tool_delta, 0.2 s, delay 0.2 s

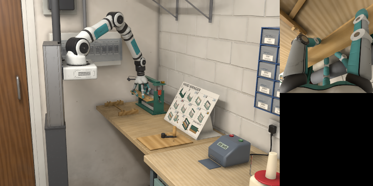R 19 632 2450, 6 100 3, 91 -7 40, 55, tips 0 -37 146, 102 -34 138, 20 28 146, -20 28 146, -103 -35 137. Base. Camera 1598, 0 25 97, 100 -1 0

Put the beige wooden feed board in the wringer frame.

R499499500500500500501t500499500i499500500m501500500r499500500l499500500 B500500500
